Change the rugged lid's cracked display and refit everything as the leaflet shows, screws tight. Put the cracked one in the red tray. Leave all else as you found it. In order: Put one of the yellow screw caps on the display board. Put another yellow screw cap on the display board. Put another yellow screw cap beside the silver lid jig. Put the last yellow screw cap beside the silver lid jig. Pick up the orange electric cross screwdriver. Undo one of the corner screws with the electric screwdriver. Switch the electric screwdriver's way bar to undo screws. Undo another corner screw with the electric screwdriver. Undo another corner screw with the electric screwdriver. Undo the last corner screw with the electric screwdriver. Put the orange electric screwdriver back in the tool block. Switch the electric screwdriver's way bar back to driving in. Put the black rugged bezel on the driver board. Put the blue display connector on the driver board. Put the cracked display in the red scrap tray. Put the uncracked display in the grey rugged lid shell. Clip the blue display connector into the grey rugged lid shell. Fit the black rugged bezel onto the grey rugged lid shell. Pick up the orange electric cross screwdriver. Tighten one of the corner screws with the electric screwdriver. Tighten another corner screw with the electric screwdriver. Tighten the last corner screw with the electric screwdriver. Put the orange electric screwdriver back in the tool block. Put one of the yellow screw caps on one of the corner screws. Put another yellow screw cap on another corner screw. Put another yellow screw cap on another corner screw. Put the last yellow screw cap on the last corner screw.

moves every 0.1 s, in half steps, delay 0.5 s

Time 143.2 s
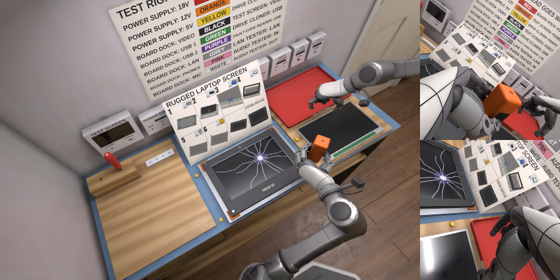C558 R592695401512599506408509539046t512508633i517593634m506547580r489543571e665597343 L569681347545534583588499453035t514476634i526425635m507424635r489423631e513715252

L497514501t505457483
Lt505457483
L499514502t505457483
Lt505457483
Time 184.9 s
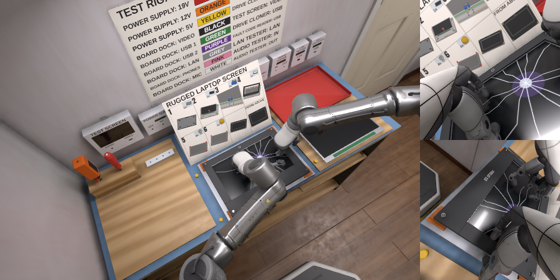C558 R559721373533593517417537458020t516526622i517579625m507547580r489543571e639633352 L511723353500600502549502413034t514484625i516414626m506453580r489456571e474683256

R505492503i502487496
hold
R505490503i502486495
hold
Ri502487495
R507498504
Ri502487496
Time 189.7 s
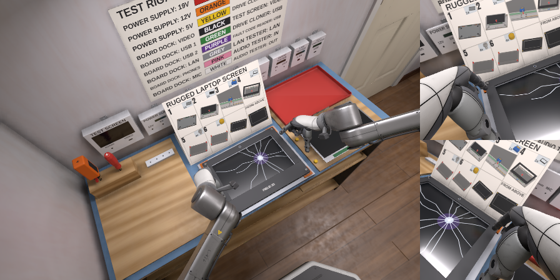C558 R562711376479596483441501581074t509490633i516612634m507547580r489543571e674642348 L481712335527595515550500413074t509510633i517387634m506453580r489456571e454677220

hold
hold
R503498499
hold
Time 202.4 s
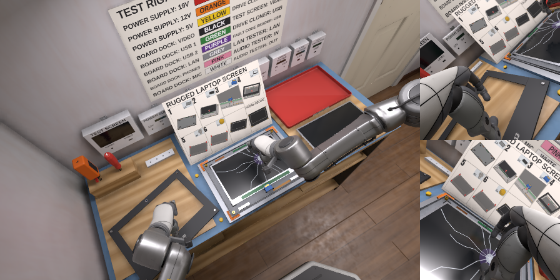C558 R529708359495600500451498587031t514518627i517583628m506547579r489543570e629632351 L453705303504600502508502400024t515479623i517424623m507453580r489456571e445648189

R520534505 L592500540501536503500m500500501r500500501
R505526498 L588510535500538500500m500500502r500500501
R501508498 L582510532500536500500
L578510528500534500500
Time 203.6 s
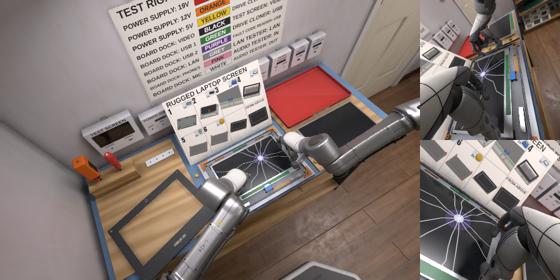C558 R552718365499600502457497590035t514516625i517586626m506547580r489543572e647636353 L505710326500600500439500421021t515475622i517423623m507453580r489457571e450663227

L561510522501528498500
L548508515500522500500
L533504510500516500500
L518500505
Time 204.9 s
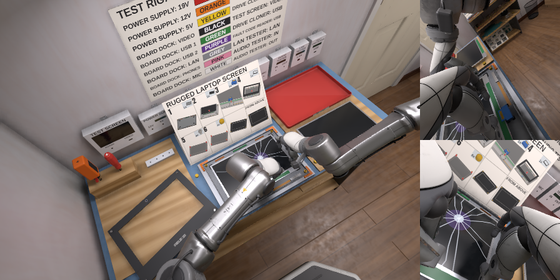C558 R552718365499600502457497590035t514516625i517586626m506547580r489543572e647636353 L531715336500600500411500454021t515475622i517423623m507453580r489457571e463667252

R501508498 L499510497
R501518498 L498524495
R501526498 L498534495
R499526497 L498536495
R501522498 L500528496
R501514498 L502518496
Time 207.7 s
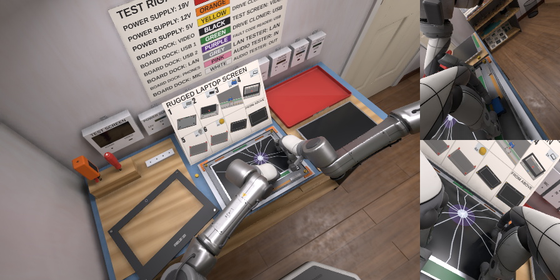C558 R552723365499600501457498590034t514516625i517586626m506547580r489543572e646640352 L530724335500600500411500454007t517467622i518433623m507453578r489457569e464672250

L501494498t501489496i502510496
L500494500t501488496i502511495m500500498r500500498
L500494500t501488496i501512495m500500498
L503494499t501487496i502513495r500499499
L501492498t501486495i502514494r500499499
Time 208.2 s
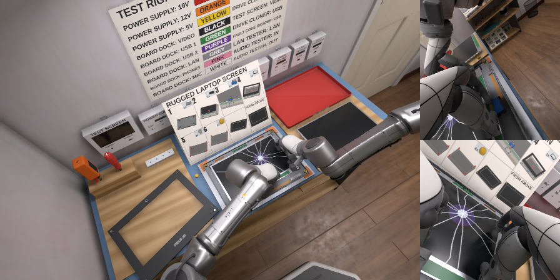C558 R552723365499600501457498590034t514516625i517586626m506547580r489543572e646640352 L530724335500600500411500454007t517466622i518433623m507453575r489455566e464672250

L500486500t501485495i502514493m500500499r500499499
Rt499497502 L500478500t501484494i502515492m500500498r500500499
L501474498t501483494i503516492r500500499
L501476498t501483493r500500499
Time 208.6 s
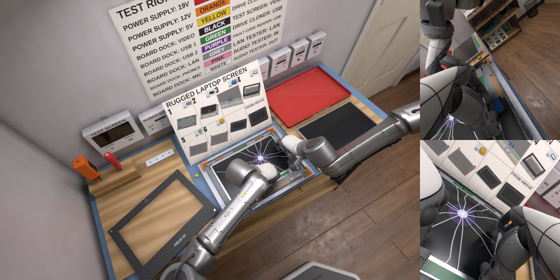C558 R552723365499600501457498590034t514516625i517586626m506547580r489543572e646640352 L530723335500600500411500454007t517466622i518432624m507452572r489455564e464672251

L501484498t502482493i504517491m500499499r500499499
Lt502481493i504518491r500499499
Lt502482493m500499499
Lt502482493m500500499r500500499
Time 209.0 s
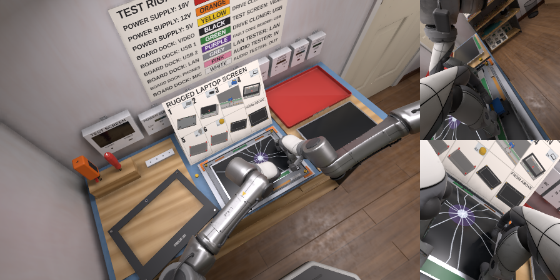C558 R552723365499600501457498590035t514516625i517586626m506547580r489543572e646640352 L530720336500600500411500454007t517466623i518433624m507452570r489454562e463670251

Lt502482493i500518490
Lt502482493
R504504497t501503497i500496497 L492498498t502485494i501516492
R504488497t500501500i500497500e497490501 L477498497t502486495i502514493
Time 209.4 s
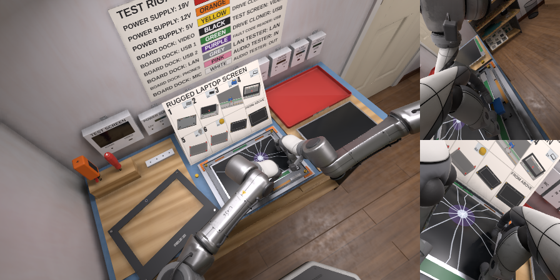C558 R552723365499600501457498590035t514516625i517586626m506547580r489543572e646640352 L530717335500600500411500454007t517465623i522433624m507451569r489453561e463669251

R501472507504496502500t500505499i500495499m500500499r500500498e504480500 L450498493t502487495i502513494e481484479
R498458521504492506500t500508499i500493499m500500496r500500497e515476501 L421494487t502488495i501512494
R499464533504486509500t500509498i501492498r500500497 L401492484t501489496i501511495
R499482542504482511500t500498498i500502499m500500502r500500502 L393496482t501489496
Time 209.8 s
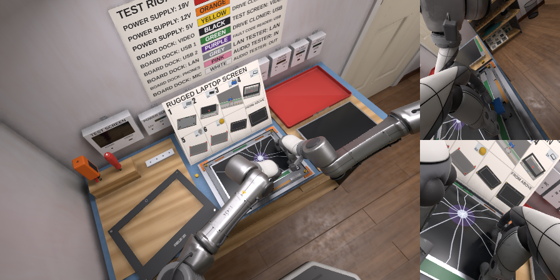C558 R552723365499600501457498590034t514516625i517586626m506547580r489543572e646640352 L530717335500600500411500454007t517465623i518433624m507451568r489454560e462668251

R498494548504480511500t500496499i500504500 L391496485i502510495
R496496552504480513500r500500502 L391498485t501490496
R497496546505482512500i500501500 L392496484
R500496536504486511500 L392496484t501490497
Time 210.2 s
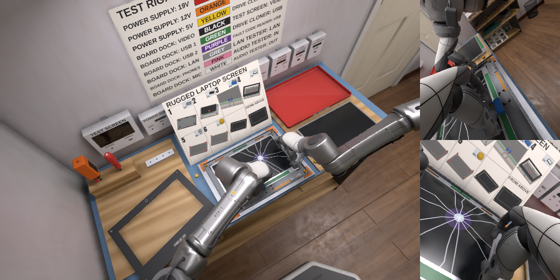C558 R551718368497600503454496589024t515523624i517578624m506547577r489543569e650635352 L517717334500600500411500454007t517466623i519433624m507451568r489454560e457665244

R502496523503490508500 L392496484t501490497
R502498510 L392494484t501490497
L394494484e496484500
Re493496501 L392496484e498484508
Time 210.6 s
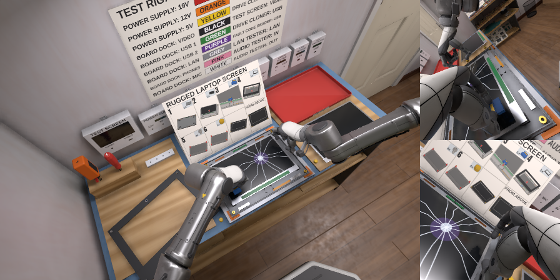C558 R550716379488599505442490581027t515521622i517580623m506547580r489543571e655637352 L494716331500600500411500454007t517466623i519433624m507451568r489454560e452661235

L392498484e503488513
L395500485e507490521
L419516488
L454544493
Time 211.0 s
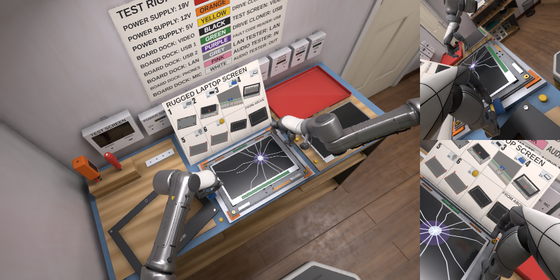C558 R550716383484599505438486577027t515521622i517581623m506547580r489543571e657638352 L473716328500600500411501454007t517466623i519433624m507451568r489454560e451660232

L484554496
L498540499
L503518499
hold
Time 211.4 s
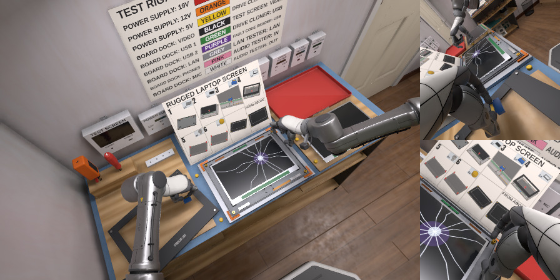C558 R550716383484599505438486577027t515521622i517581623m506547580r489543571e657637352 L448716324501600500411501454007t517466623i519433624m507451568r489454560e451657234

hold
L503498499
hold
hold
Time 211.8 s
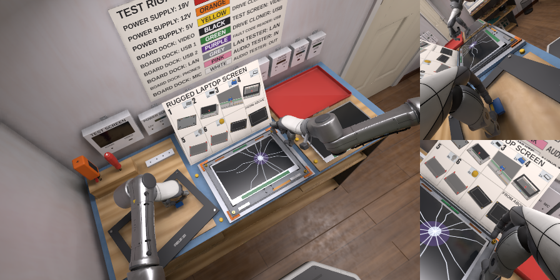C558 R550716383484599505438486577027t515521622i517581623m506547580r489543571e657637352 L443725324500600500411500454007t517466623i519433624m507451568r489454560e453661236

hold
L505496498
hold
hold
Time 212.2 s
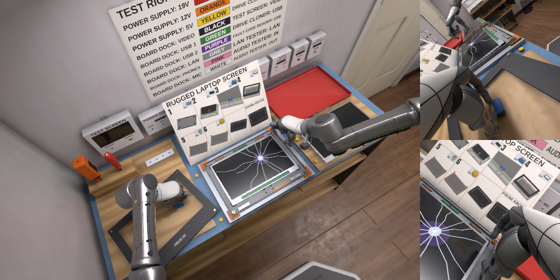C558 R550716383484599505438486577027t515521622i517581623m506547580r489543571e657637352 L443726324500600500411500454007t517466623i519433624m507451568r489454560e453661236

hold
Lt501495498i501505498
Lt500501500i500501500
Li500499500
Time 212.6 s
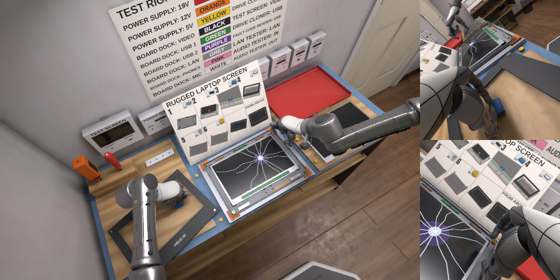C558 R550716383484599505438486577027t515521622i517581623m506547580r489543571e657637352 L444726324500600500411500454007t517466623i519433624m507451568r489454560e453661236

Lt500501500
Lt500502500i500498500m500500501r500500501
Lt499505500i499495500m500501506r500502505
Lt499507500i499492500m500502508r500501506
Lt498509499i498490500m500501508r500501506
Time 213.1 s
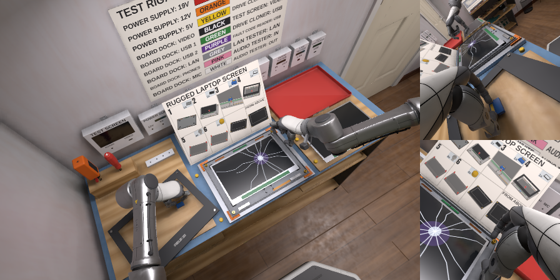C558 R550716383484599505438486577027t515521622i517581623m506547580r489543571e657637352 L444726324500600500411500454008t517466623i519433624m507451568r489454560e453661236

Lt499508499i499492500m500500506r500501505
Lr500502504
Lm500500502r500501503
hold
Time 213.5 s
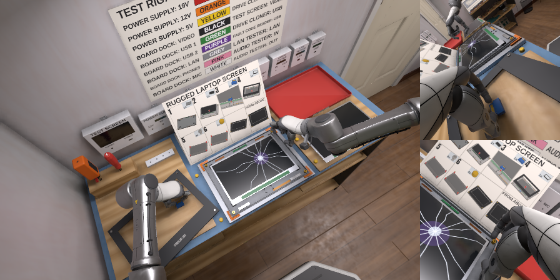C558 R550716383484599505438486577027t515521622i517581623m506547580r489543571e657637352 L444726324500600500411500454011t516469623i519430624m507452570r489454562e453661236

L503496499
hold
hold
L501496498
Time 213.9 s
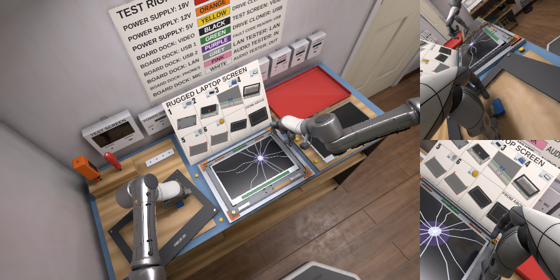C558 R550716383484599505438486577027t515521622i517581623m506547580r489543571e657637352 L444726324500600500411500454026t515479622i517420624m507453579r489457570e453661236

L501486498
L503470499
L508454502501496498500
L517442506501486498500
L525448513501474498500
L532470516504468497500
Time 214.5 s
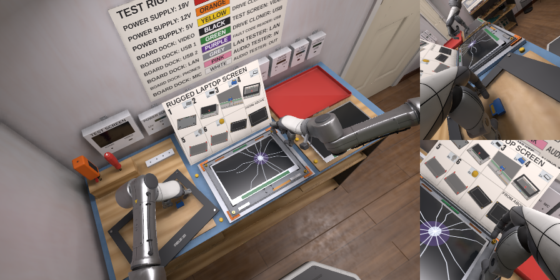C558 R550716383484599505438486577027t515521622i517581623m506547580r489543571e657637352 L444725324500600500411500454026t515479622i517419624m507453580r489457571e452660236

L536490518504464496500e492500476
L537498521504464496500e495502479
L537502521503464495500e497506483
L538502519504462496500e496508480
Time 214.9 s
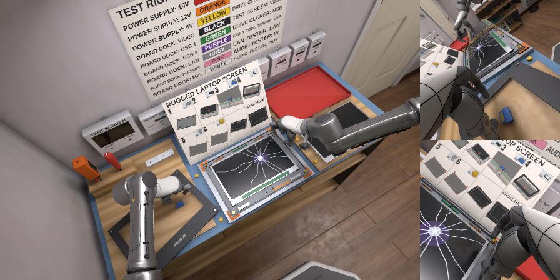C558 R550716383484599505438486577027t515521622i517581623m506547580r489543571e657637352 L447715326501600500416501445027t515479622i517419624m507453580r489457571e450657232

L538502519504462496500e497506483
L538502519504464496500
L537502521504464496500
L537502521504462496500
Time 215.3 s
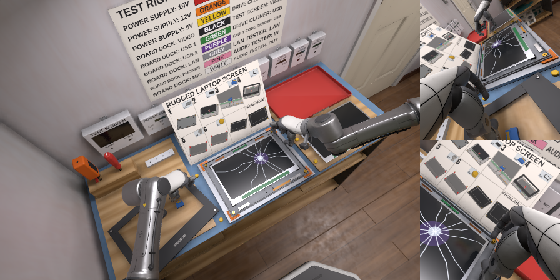C558 R550716383484599505438486577027t515521622i517581623m506547580r489543571e657637352 L454714331503600503433504425027t515479622i517419624m507453580r489457571e449657227

L538502519504462496500
L538502519504464496500
L539504520504464497500
L538502522504464497500
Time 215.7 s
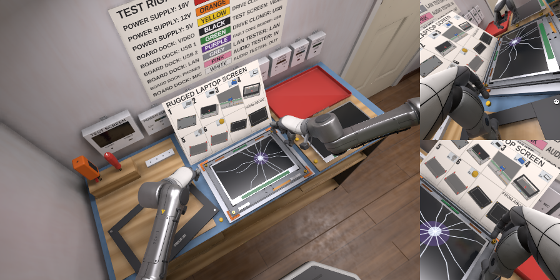C558 R550716383484599505438486577027t515521622i517581623m506547580r489543571e657637352 L461714335505600506456508410027t515479622i517419624m507453580r489457571e448657223

L537502521504462497500
L538502522504462496500
L539502520504464496500
L537502521504464497500
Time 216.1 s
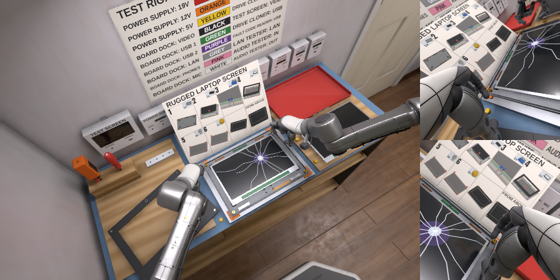C558 R550716383484599505438486577027t515521622i517581623m506547580r489543571e657637352 L468715339506599509479510403027t515479622i517419624m507453580r489457571e448660223

L530502515503470499500
L523500512503478499500
L513498506503488499500
hold
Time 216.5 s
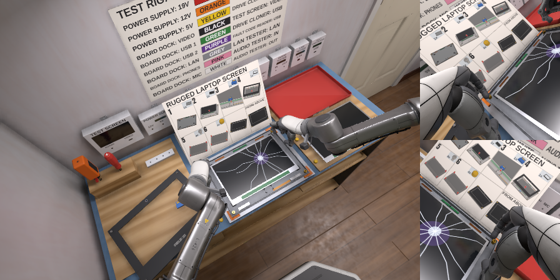C558 R550716383484599505438486577027t515521622i517581623m506547580r489543571e657637352 L477715345506599514509513401027t515479622i517419624m507453580r489457571e454673227

L503500499500498500500
hold
hold
Re500520500
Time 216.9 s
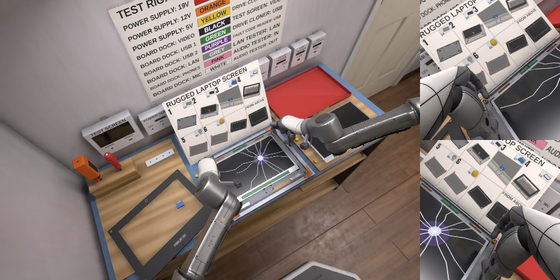C558 R550716383484599505438486577027t515521622i517581623m506547580r489543571e657637352 L481715348505598516526515405027t515479622i517419624m507453580r489457571e458679231

Re511542496
Re513564493
R501498498e514570489
Re511574488
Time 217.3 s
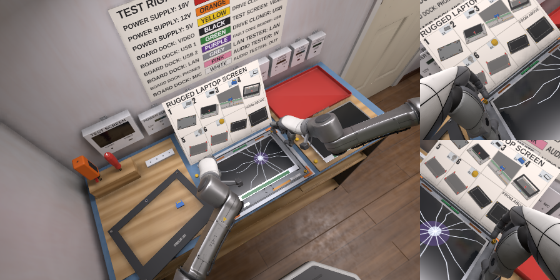C558 R550716383484599505438486577027t515521622i517581623m506547580r489543571e657637352 L481716348505598516527514405027t515479622i517419624m507453580r489457571e458680231

Re508580484
Re503580481 L501496498
Re500566482
hold
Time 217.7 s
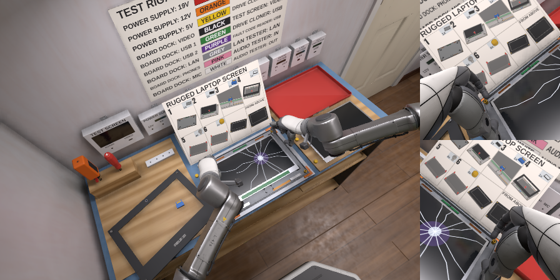C558 R550715383484599505438486577027t515521622i517581623m506547580r489543571e660648350 L481716348505598517527515405027t515479622i517419624m507453580r489457571e458680231

R501498498
hold
hold
R501510498 L501510498
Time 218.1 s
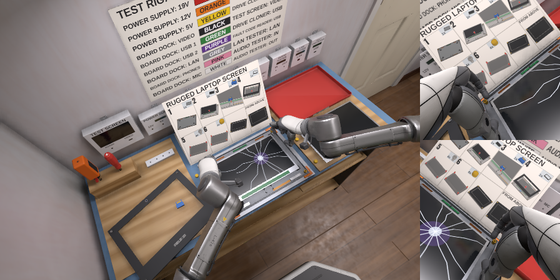C558 R550716383484599505438486577027t515521622i517581623m506547580r489543571e662663347 L481716348505599516527514405027t515479622i517419624m507453580r489457571e458680231

R502522496 L499522497
R500532496 L499534497499502502500
R500534496 L499536497
R500532496 L499530497
R501522498 L502520496
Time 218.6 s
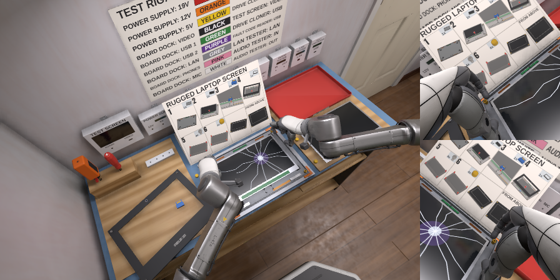C558 R550716383484599505438486577027t515521622i517581623m506547580r489543571e662665346 L481716348505598517527515405027t515479622i517419624m507453580r489457571e458680231

R499508497 L504510500
R499504497 L504504500
R496502496 L505502503
R494502495 L508500502e501498507
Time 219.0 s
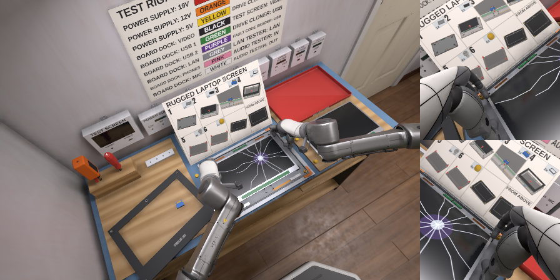C558 R550723383484599505438486577027t515521622i517581623m506547580r489543571e661670345 L481723348505599516526514404027t515479622i517419624m507453580r489457571e460684230

R492500494 L510498503
R492498494t500501500 L510496503t500500501
R495494493 L510494503
R495490493 L511488501
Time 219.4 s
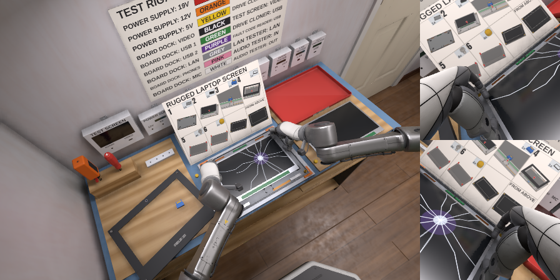C558 R549725382484599505438486577027t515521622i517581623m506547580r489543571e661671344 L482725348505599516526514404026t515479622i517419624m507453580r489457571e461685230

R495480493t501503500 L509480500t500497500
R495470493 L509470500
R495458493t501504500 L509458500t501496499
R495452493500502500500t500503500i500499500 L509452500t501495499
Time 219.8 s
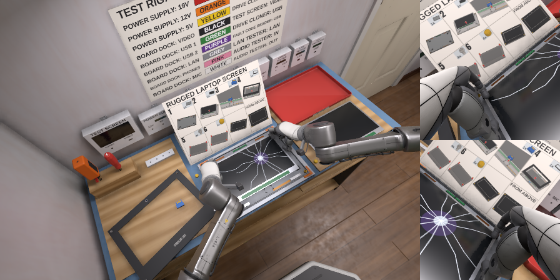C558 R549725383485599505438486577029t514519622i517581623m506547580r489543571e660670345 L482725348504599516526514404029t514481622i517419624m507453580r489457571e460684231

R495454493t501507499i501494499m500500498r500500498 L508454502t501494499
R495462493t501513497i501489497m500500496r500500497 L508462502501498498500t501496499i500501499
R494474495t501516496i501488496r500500497 L508474502t500493499i500506498m500500499r500500499
Rt500501499i499506501m500500502r500500502 Lt501488498i501510497m500500496r500500497
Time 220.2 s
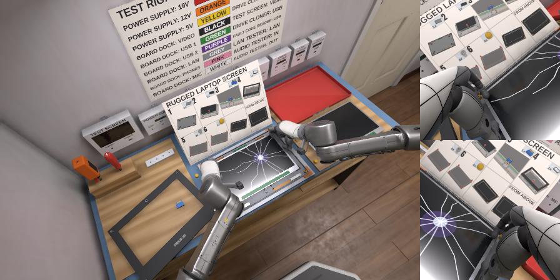C558 R548722382484599505438486577030t514518623i517581623m506547580r489543571e661669345 L482722348504599516526514404030t514482623i517419624m507453580r489457571e460682231

Ri498512503m500500502 Lt501485497i501511497
Ri498514504m500500502 Lt501497499i499494502m500500502r500500502
Ri499508502m500500501 Lr500500503
Ri499505501
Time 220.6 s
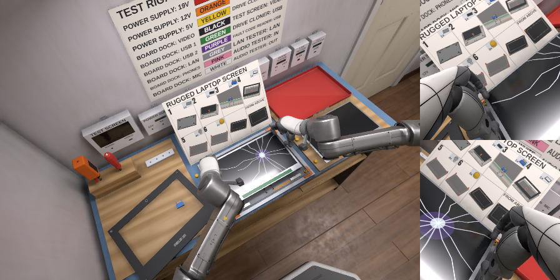C558 R549713382485599506438486577022t515522622i518572621m506547577r489543569e661664347 L482713348504599516526514404030t514483623i517420623m507453580r489457571e458678232

Rt501505500 B501497500
Rt501506499i500500501 B504488500
Rt501507499i500498500 Lt501495499 B509475501
Rt501507499i500497500 B514462501
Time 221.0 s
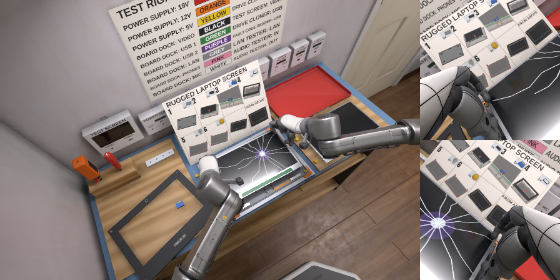C558 R548713382485599506438486577032t514516622i516583624m506547579r489543571e661664347 L482713348504599516526514404024t515480623i517425622m507453578r489457570e458678232

Rt501507499i500497499 Lt501494499 B517452501
Rt501508498i500497499 Lt501493499 B520445501
B521443501
Rt501508498i500498500 Lt501493498 B520445501
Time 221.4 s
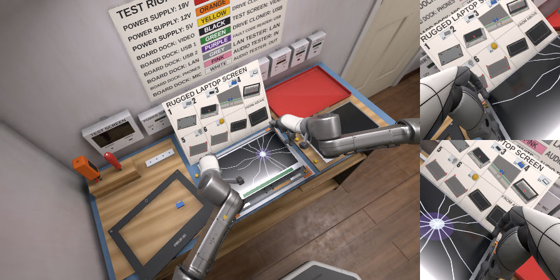C558 R550713384485599506438486577033t514517623i516586625m506547580r489543571e664664351 L484713350505599516526515404030t514483623i517420624m507453580r489456572e461678236

Ri500498500 Lt501492498 B517450501
B514459501
Rt501508499 B510471500
Lt501492499 B506485500
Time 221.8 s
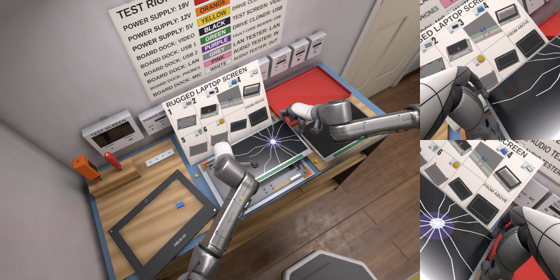C558 R566713401485599506438486577030t514519622i516582623m506547580r489543571e680664368 L499713367504599516526514404029t514482623i517420624m507453580r489456572e477678252

Rt501508498
hold
hold
Lt501493498
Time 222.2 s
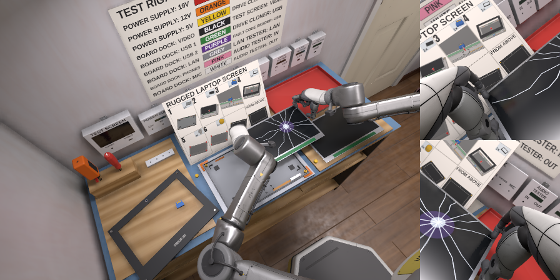C558 R580713416485599506437486577028t515520622i517580623m506547580r489543571e693664381 L513713381504599516526514405028t515481622i517420624m507453580r489456572e490678265

hold
Lt501493498
hold
hold
